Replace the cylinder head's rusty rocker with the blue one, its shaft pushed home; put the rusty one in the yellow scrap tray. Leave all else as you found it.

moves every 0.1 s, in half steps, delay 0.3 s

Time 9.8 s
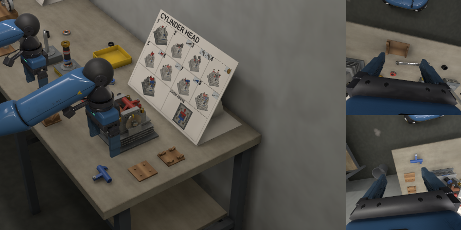C538 R456756546500600500441500581094e382722526 L391775639500600500441500581094e315724615

hold
B502501499
B506502496
B511504491
B516506487
R503502503 L503502503 B521509484
B526510481
B529511478
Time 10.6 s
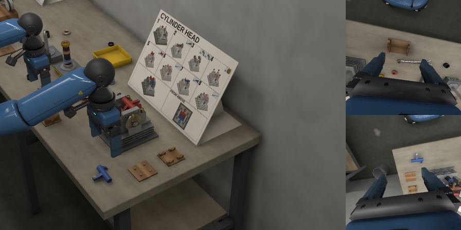C538 R457755545500600500442500582094e383722527 L394775640500600500442500582094e317724617

B531511476
B532512475
B533512475
B532512475
B530511476
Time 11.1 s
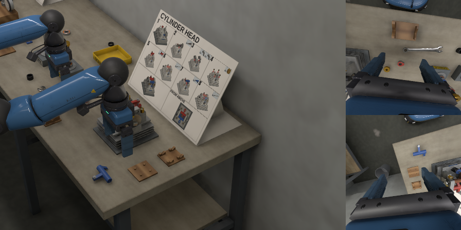C538 R467756546500600500450500587094e392722535 L413775646500600500450500587094e335724630

B528511479
B525510481
B520508484
B515505488
B510504492
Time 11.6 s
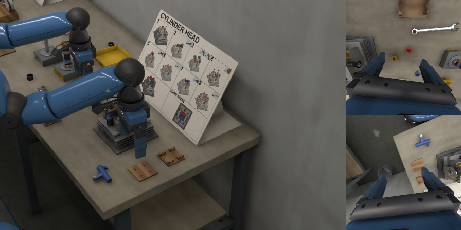C538 R476756546500600500457500590094e399722540 L429775650500600500457500590094e349724639

hold
hold
hold
hold
hold
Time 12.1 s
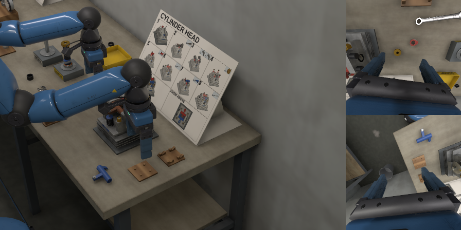C538 R479756545500600500460500592094e403722543 L436775651500600500460500592094e356724643

hold
hold
hold
hold
L501498496496492497460
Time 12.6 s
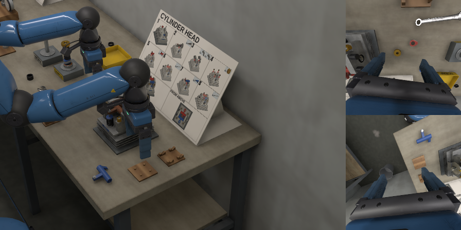C538 R479756545500600500460500592094e403722543 L436775651500600500460500592094e356724643

L503498492493480495460
L506498485487464494460
L511496479479450491500
L511494477475444490460
L510494475473442494460
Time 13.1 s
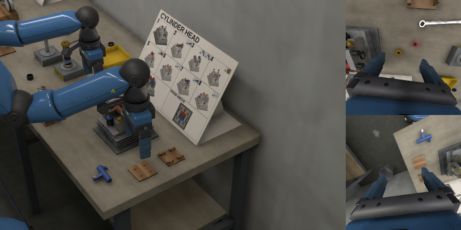C538 R478756545500600500460500592094e403722543 L436775649503600494446506584088e355724644

L512494475470440496470
L512492475468440497500
L512494475465442501500
L512494475463444503500
L512492475463444505500
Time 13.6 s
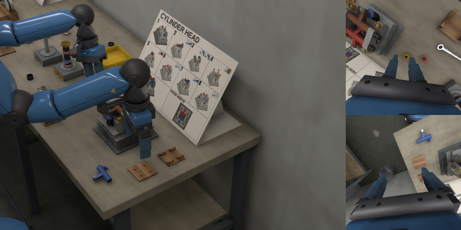C538 R478756545500600500460500592094e403722543 L439773643516596476414525544030e352726645

L511492477463446507500
L511492477460448510500
L512492475458450512500
L511492477458452514500
L509492479462458515500
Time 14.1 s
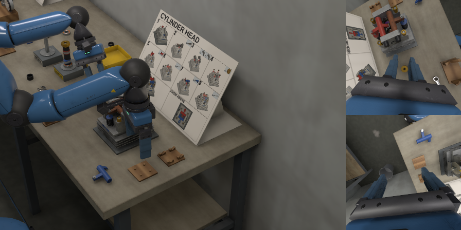C538 R478756545500600500460500592094e403722543 L443771636531583455405523478030e347727646

L506494485470470510500
L503496490481480505500
L503498496492490503500
L500498498
hold
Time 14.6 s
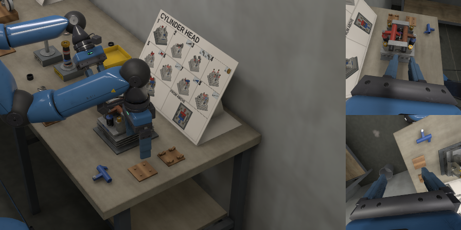C538 R478756545500600500460500592094e403722543 L445770631541571443418501443030e344728646

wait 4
L503504496500500500497
L507512491500500500497
L512520484
L515526478
L515526480498500500500
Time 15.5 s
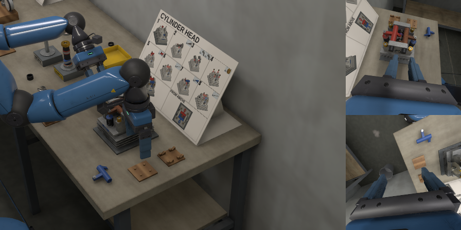C538 R478756545500600500460500592094e403722543 L446770630541571442418500442030e344728646

L513522482
L508514487
L505508493
hold
hold
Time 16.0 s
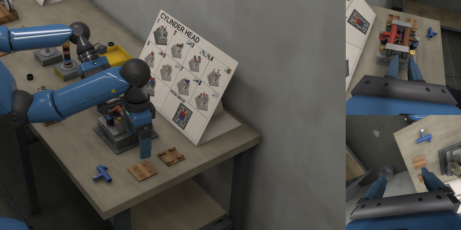C538 R479756545500600500460500592094e403722543 L450777625541570442418500443027e348727645

L500500500500500500473
hold
hold
hold
hold
hold
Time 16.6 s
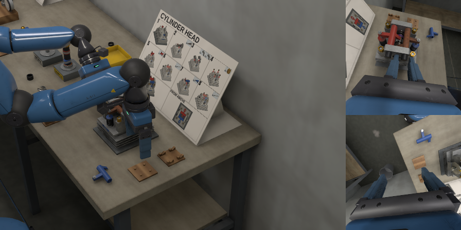C538 R478756545500600500460500592094e403722543 L450778624541570442418500443021e348727645

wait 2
L495500505
L490500513
L482500526
L475500537
L467500546
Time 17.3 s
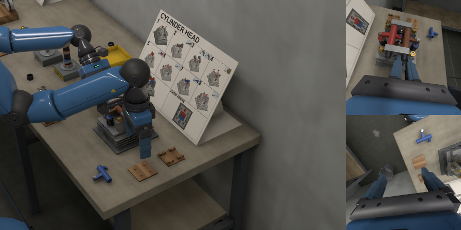C538 R478756545500600500460500592094e403722543 L450778625541570442418500443014e347727645

L465500549
L467500546
L474500539
L484504524496500497500
L492508511493500495500
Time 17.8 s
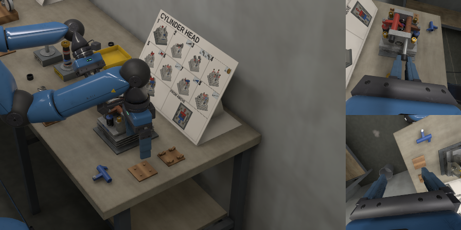C538 R478756545500600500460500592094e403722543 L443778635541570441418500443014e343728647

L498508502493500495500
L500506500495500495500
L500504500496500497500
L500502500498500500515
hold
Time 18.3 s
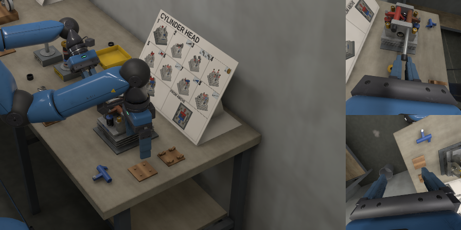C538 R478756545500600500460500592094e403722543 L439779641543566438418500443014e340729648

hold
hold
hold
hold
R496504501501500496470 L500490500
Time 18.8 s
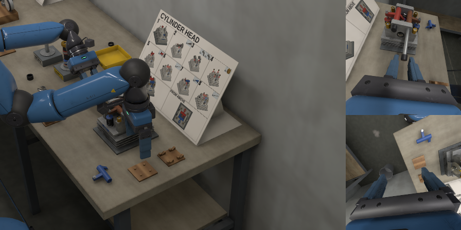C538 R478756545500600500460500592094e403722543 L439780641543565437418500443029e340729648

R489510505501498490500 L500478498502502500500
R481518507502496486500 L499466492508510499500
R474526510502496484500 L500458486517518496500
R466532511503494490500 L503458476527530494500
R460534512504494499500 L505462466537540493500
R460538512503494505500 L509472463542544492500
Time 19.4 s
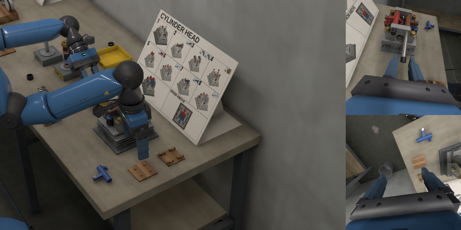C538 R476759547508600501458502591084e393726543 L439774640541567438415503447029e341729648

R458540514503494505500 L512486461544546492500
R458538514504494503500 L514496460543548494500
R460536514502494498500 L514500458543548494500
R460536514503492494500 L514502458542546492500
R460536514503492494500 L514500458542546492500
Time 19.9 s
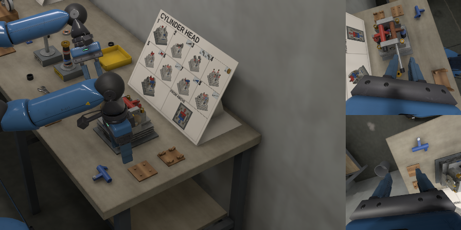C538 R465769550508600505453499589064e381730542 L441767630525586454403522488029e350726644

R460536514503494494500 L514500458544546492500
R460536514505494495500 L516500460544546492500
R462536513505494495500 L520500460544546492500
R464534511503494494500 L520500458542546492500
R468530512503496494500 L518498460540544492500
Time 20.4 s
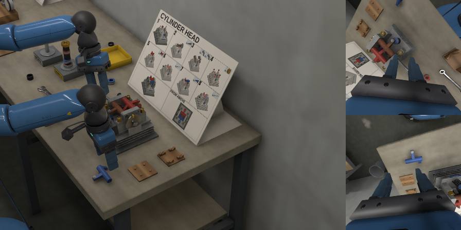C538 R455778554512599508448500586064e369731542 L445768620517597481410523536029e357724637

R472524510503496494500 L517498464537540493500
R479516507 L514498474529530494500
R487510504500498498500 L509498481519520497500
L503500492508510499500
R498502502
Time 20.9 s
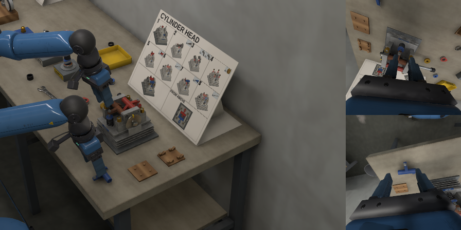C538 R445788557517598511444500583064e355731540 L451768608523596513438504578029e362720625

hold
L500498500
hold
hold
hold
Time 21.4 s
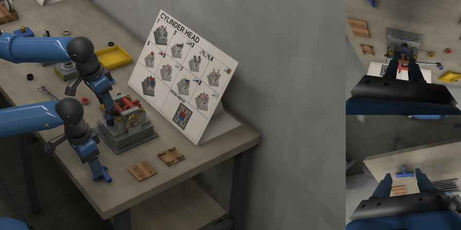C538 R444789558517598512443500582064e354731540 L452767607525595517443500582029e362719624

R502506500500500500466 L502506500500500498494
R504514503 L504512503
R505526505 L503518505
R507534505 L505524505
R505534505 L507526505
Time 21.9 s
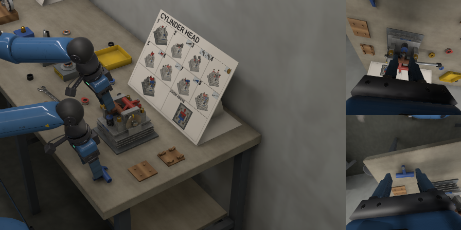C538 R444790558517598512443500582064e355731540 L452769607526595517443500582026e362719624

R505528505 L507522505
R506524503 L506518503
R504520503 L504516503
R502514502 L504512503
R500508502 L502508502
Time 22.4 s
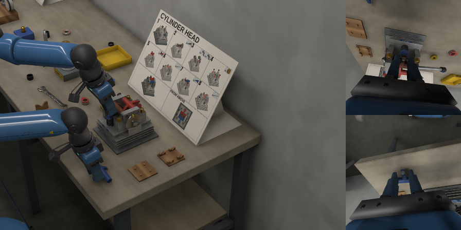C538 R446799559517598512443500582030e357731540 L454775608526595518443500582023e363719625

hold
hold
R500500500500500500470 L498500500500498500476
hold
hold
hold
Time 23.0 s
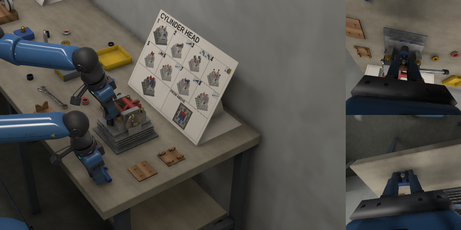C538 R446801559517598512443500582030e358731540 L454777608526595517443500582023e364719625

hold
hold
hold
hold
hold
hold
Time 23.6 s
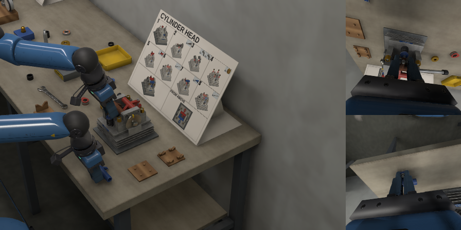C538 R446801559517598512443500582010e358731540 L454777608525595518442500582023e364719625

hold
hold
R498492500 L500492500
R498484500 L500484500
R500470500 L500470500
R501458504 L499460506
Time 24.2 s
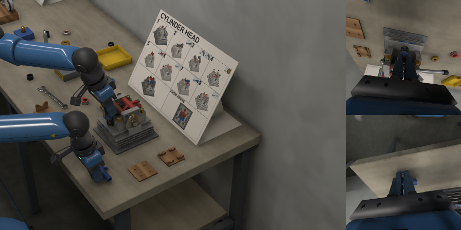C538 R446800559517598512443500582010e358731540 L454777608525595518442500582009e364719625

R504450515 L496456526502498500500
R506446525498500500500 L491458551502494500500
R509442538496498499500 L488464583500492498500
R509440548494498497500 L487472607500490500500
R511438552494500497500 L483484617500488500500
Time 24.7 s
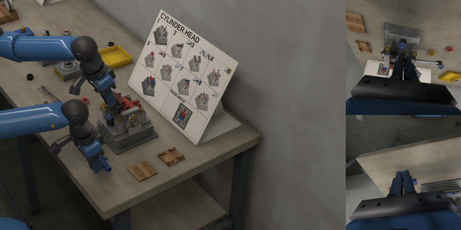C538 R447789562517598511443501582010e358731540 L453767614525595519441500581009e363720627

R511440552496500499500 L483496621502486500500
R511444552496500499500 L483506621502486498500
R513448552496500499500 L485514617502486498500
R514462559496500499500 L484524615502488500500
R514476569496500499500 L484528615502488500500
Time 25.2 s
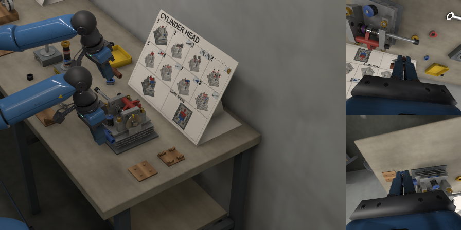C538 R450773576519598506443506582010e366731543 L449764646524595521432501573009e357724638

R516488575 L483534617502488498500
R517494577498500500500 L486536615502488498500
R516496573 L484538613502488498500
R511498564498500500500 L484538613502488498500
R505506549 L484538611502488498500
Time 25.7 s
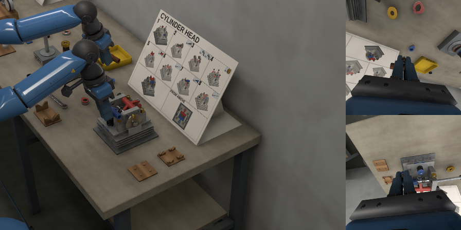C538 R454767595519598502443509582010e378730551 L445772678521595524424500565009e354724647

R499510532 L487534607502488498500
R496510516 L486528599502488498500
R495506505 L488522585502490498500
R496502501 L491514559502494498500
R498500500 L495506534
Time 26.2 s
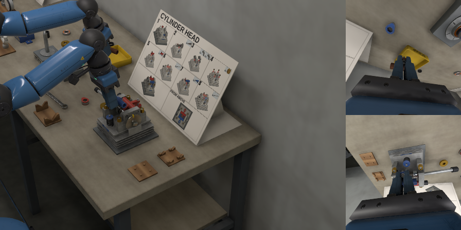C538 R455769607519598501443510582010e383728557 L441783708519594528417500556009e357722658

L500502514502498500500
L501498504
hold
hold
hold
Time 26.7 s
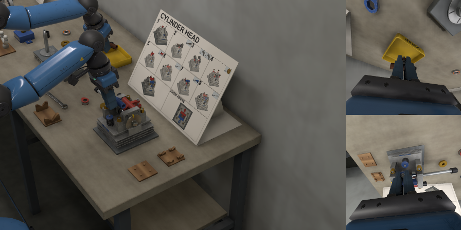C538 R455770608519598501443510582010e383728557 L439785717518594529415500553009e359720662

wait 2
R500500500 L500504502
R500502502 L501512504
R498504502 L505520509
R498506502 L506528511
R498506502 L506530511
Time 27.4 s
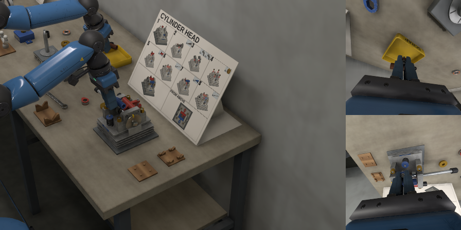C538 R455770608519598501443510582010e383728557 L440787718518594529415500553009e360719662

R497504504 L505528509
R498502502 L505524509
R498502502 L503522507
R498502502 L503520507
R498502502 L503518507
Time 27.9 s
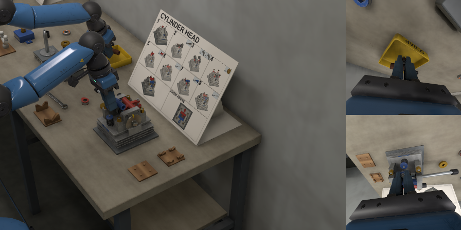C538 R454772608519598501443510582010e383728557 L441795721518594529415500553009e364716666

R498502500 L503512505
R498504500502500502500 L502508502
R500504500504500503500
R500504500506500503500 L500498500500502500518
R498504500507500505500 L498498500
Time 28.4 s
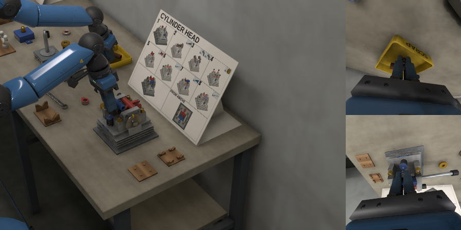C538 R454773609518598501443510582010e383728557 L442800722518594529415500553009e368712668

R498506500509500505500
R500508500507500505500
R500508500506500503500
R500506500
R500506498
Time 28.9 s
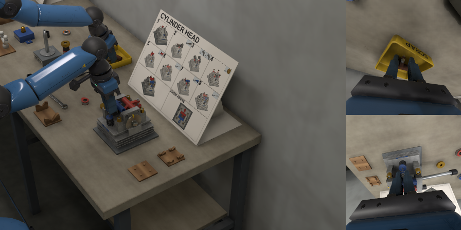C538 R454775609514599508443502582010e383728556 L442799722518594529416500554027e368712668

hold
hold
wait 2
L497488495
L495472491498498500500
R498498500 L491448477494496497500
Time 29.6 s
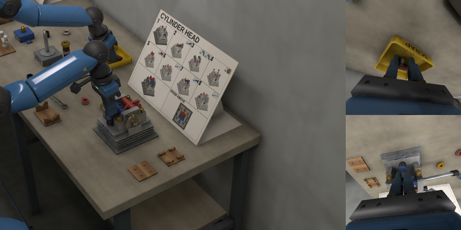C538 R454776608514599509443500582010e383728556 L442800722518594529416500554027e368712668

L490428460491492495503
L489420436479482489500
L494418414466472483500
L496428398454466481500
L495442392448462482500
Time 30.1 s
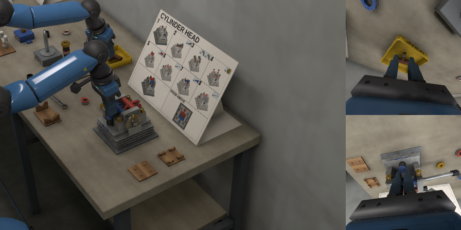C538 R454776609514599509443500582010e383728556 L441787715520595524413506549027e358720661

L492460390443460488500
L491474392441460491500
L491488394438460493500
L489500395438460497500
L486508397437464503500
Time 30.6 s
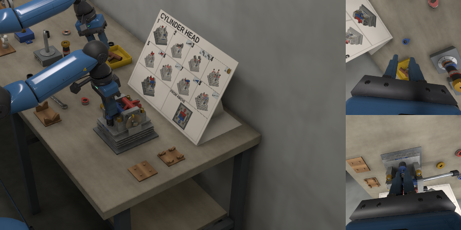C538 R454776608514599509443500582010e383728556 L439771690531595494406532512030e351725656

L488512399436466507500
L490516404438468509500
L488516411442472512500
L491512434454480510500
L494508461471488506500
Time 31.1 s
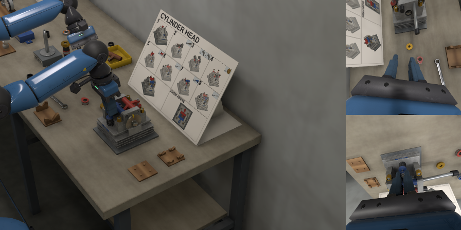C538 R454776608514599509443500582010e383728556 L436771659541578453412521457030e340729650

L497504481
L499500494496498501500
hold
hold
hold
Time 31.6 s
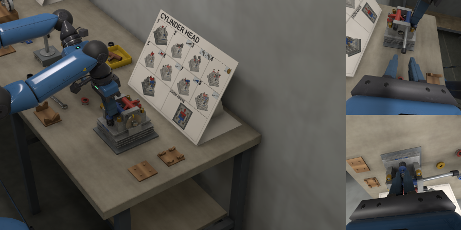C538 R454776608514599509443500582010e383728556 L434774647544565438418501443030e337730648

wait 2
L505504497500502500497
R500498500500498502500 L507510491
R500500500 L512514486
L517518482
R500500500 L515518482
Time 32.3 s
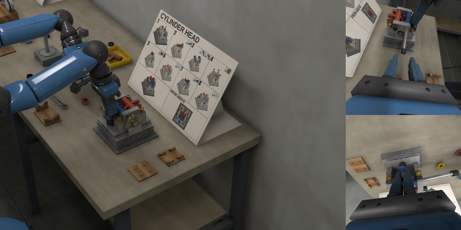C538 R454776608513599509443500582010e383728556 L435775646543564437418500443030e338729649

R500500500502500502500 L510516483
L508512487
R498500500 L503508492
hold
hold
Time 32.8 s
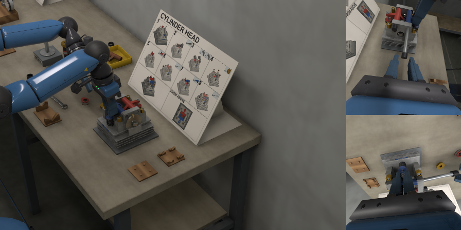C538 R455777609512599510442499582010e383728556 L438779642543564437418500443027e340729648

L500498500500500500472
hold
hold
hold
hold
hold
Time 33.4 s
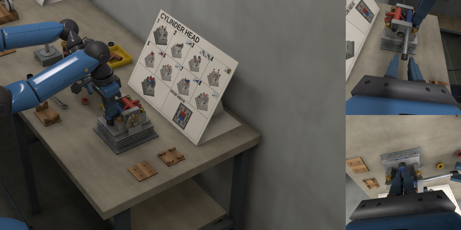C538 R454777609511599510442499582010e383728556 L439780641543564437418500443015e340729648

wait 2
L500498500504500501500
L498494500506500503500
L498490500507500505500
L500490498509500505500
L503492494505500505500
